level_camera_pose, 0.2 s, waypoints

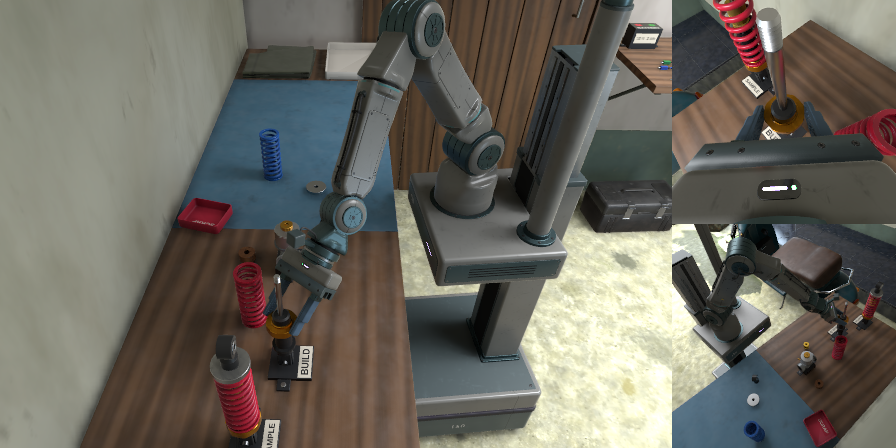R -96 724 575, -49 66 -57, -76 -1 65, 57. Base. Camera 1662, 0 65 76, 100 0 0
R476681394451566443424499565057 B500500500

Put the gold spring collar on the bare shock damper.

R476691394451566443424499565049
